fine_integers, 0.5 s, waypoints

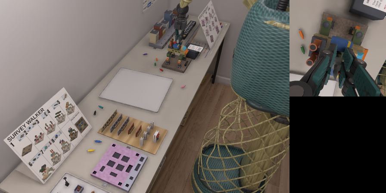R 579 -478 224, 2 0 -100, -99 15 -2, 15. Base. Camera 292 1290 1188, 23 -72 -66, -95 -30 1
57947,-47766,22362,-20427,23749,-223,1510,0,0,0

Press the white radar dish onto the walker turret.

57892,-47790,20135,-20420,23739,-225,12,18,12,1
